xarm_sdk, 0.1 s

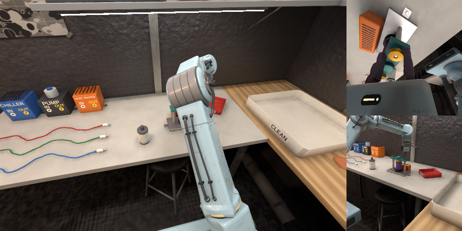R 618 -103 983, 0 2 -100, -75 -67 -1, 40. Base. Head -12 40. Camera 23 166 1426, 75 -16 -64, -21 -98 0
arm.set_servo_cartesian([617.7, -103.0, 982.7, -179.3, 0.7, -48.2])
arm.set_gripper_position(472)
base.move(0.0, 0.0, 0.0)
head.move(-12.3, 39.6)

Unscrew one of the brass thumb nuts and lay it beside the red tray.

arm.set_servo_cartesian([617.8, -102.6, 983.0, -179.5, 0.5, -48.3])
head.move(-12.4, 39.6)
